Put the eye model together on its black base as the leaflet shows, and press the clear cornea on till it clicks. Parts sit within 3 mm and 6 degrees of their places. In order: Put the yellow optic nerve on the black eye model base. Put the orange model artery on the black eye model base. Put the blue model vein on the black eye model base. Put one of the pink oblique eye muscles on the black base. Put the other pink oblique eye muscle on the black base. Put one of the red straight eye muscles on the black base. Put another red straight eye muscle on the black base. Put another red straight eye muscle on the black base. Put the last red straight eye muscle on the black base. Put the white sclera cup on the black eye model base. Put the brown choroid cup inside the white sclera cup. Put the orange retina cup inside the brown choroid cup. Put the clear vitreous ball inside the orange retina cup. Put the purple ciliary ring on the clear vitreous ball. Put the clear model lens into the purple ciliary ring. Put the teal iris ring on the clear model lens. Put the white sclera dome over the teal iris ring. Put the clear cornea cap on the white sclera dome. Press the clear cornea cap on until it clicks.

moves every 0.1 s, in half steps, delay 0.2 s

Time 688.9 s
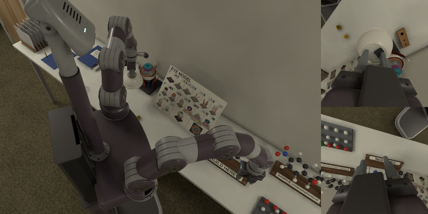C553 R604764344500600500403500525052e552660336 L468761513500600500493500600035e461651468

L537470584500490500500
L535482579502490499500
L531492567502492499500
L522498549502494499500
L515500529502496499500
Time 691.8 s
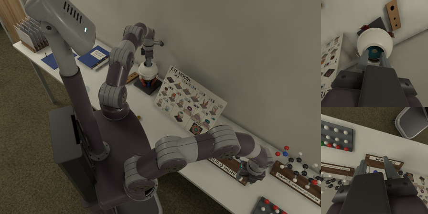C553 R604764344500600500403500525052e552660336 L491770540500600499483501599035e474675484

hold
hold
hold
L498498501
L498494501
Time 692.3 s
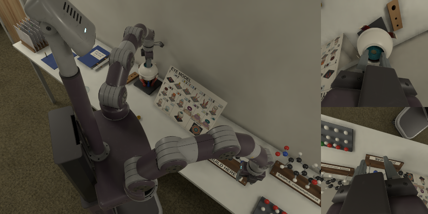C553 R604764344500600500403500525052e552660336 L491771539500600498483502599035e474676484

L497492499
L499492496
L500496496
L500502496
L499504496
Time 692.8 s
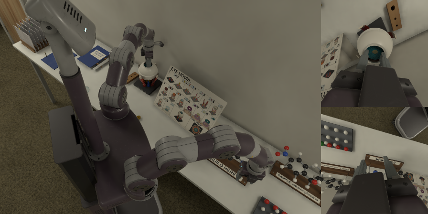C553 R604764344500600500403500525052e552660336 L491770540500600499483501599035e474675484

L499504496
hold
hold
hold
L499498496
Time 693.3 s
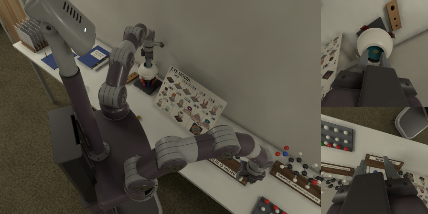C553 R604764344500600500403500525052e552660336 L491771540499600500483500599035e474675484

L499494496
L497492499
L498490501
L498496501
L498502501
L498504501
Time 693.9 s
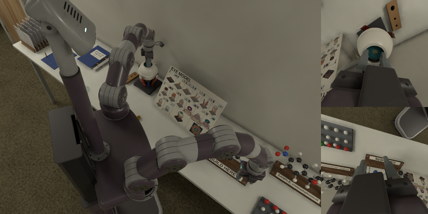C553 R604764344500600500403500525052e552660336 L491770540500600500483500599035e474675484

L498506501
hold
hold
hold
L498500501
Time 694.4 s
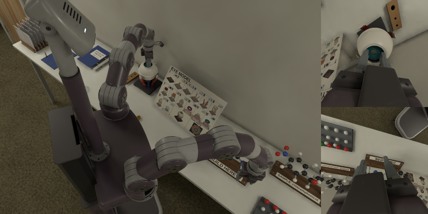C553 R604764344500600500403500525052e552660336 L490770540500600498483502599035e474676485

L497498499
L499494498
L501494497
L501496497
L501502497
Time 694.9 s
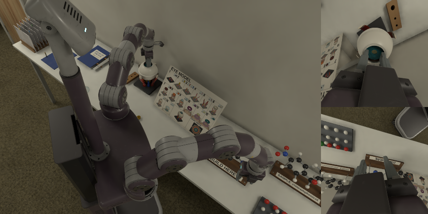C553 R604764344500600500403500525052e552660336 L491770540500600499483501599035e474675484

L501504497
L499506498
hold
hold
hold
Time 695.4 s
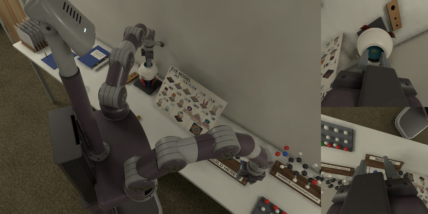C553 R604764344500600500403500525052e552660336 L491770540500600499483501599035e474676484

L500500500
L500496500
L497494499
L494492496
L494496496
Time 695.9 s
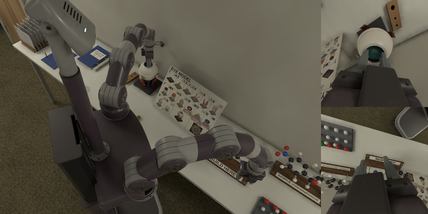C553 R604764344500600500403500525052e552660336 L491770540500600499483501599035e474675484

L495502498
L497506497
L497506497
hold
L497504499
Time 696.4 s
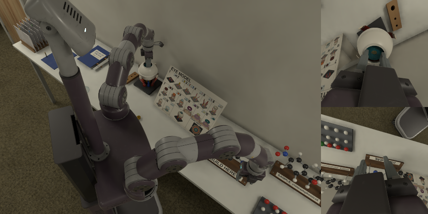C553 R604764344500600500403500525052e552660336 L490770539501600499483501599035e474675484

hold
hold
hold
L496498500
L496496500
L499492498
